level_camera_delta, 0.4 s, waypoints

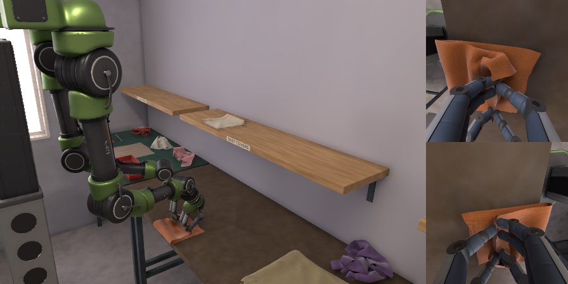R -95 792 1196, -17 98 11, -83 -9 -55, 0, tips 0 -8 144, 12 8 145, -12 8 145. L -137 792 1264, 2 98 -20, 83 9 55, 0, tips 0 7 144, 12 -8 146, -12 -8 146. Base. Camera 1607, 0 33 94, 100 0 0

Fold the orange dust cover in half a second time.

R504509501500500500501t500510495i500492497m500492497 L503509503500500500500t500488494i500508497m500510496 B500500500
